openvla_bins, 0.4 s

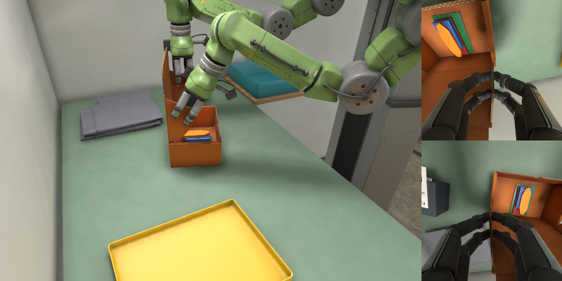R -87 -187 972, 0 84 55, 20 54 -82, 0, tips 18 -8 144, 18 5 144, -18 6 144, -18 -7 145. L -77 -62 796, -49 71 51, -10 53 -84, 0, tips 18 7 144, 18 -6 143, -18 -6 144, -18 7 144. Base. Camera 540, 0 -84 -54

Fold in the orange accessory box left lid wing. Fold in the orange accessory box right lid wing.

133 134 124 126 157 161 0 128 128 128 128 128 128 128 128 128 128 128 128 132 126 135 127 85 116 0 128 128 128 128 127 129 128 128 128 128 128 128 128 128 128
